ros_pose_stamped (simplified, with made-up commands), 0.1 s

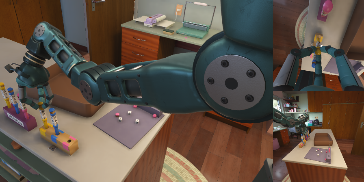R 608 -202 165, 0 0 -100, -51 -86 0, 13, tips 0 -16 153, 13 7 153, -12 7 153. Base. Camera 158 244 614, 20 -80 -56, -96 -28 6
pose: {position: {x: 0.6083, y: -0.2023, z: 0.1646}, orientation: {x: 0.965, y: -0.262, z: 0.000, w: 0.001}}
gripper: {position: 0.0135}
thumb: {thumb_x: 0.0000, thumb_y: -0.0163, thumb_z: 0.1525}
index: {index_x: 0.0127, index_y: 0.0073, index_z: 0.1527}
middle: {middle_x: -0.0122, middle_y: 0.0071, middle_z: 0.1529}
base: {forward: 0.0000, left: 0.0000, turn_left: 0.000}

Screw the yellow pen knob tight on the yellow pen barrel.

pose: {position: {x: 0.6085, y: -0.2020, z: 0.1640}, orientation: {x: 0.878, y: -0.479, z: 0.000, w: 0.001}}
gripper: {position: 0.0002}
thumb: {thumb_x: 0.0000, thumb_y: -0.0074, thumb_z: 0.1488}
index: {index_x: 0.0026, index_y: 0.0016, index_z: 0.1463}
middle: {middle_x: -0.0016, middle_y: 0.0008, middle_z: 0.1464}
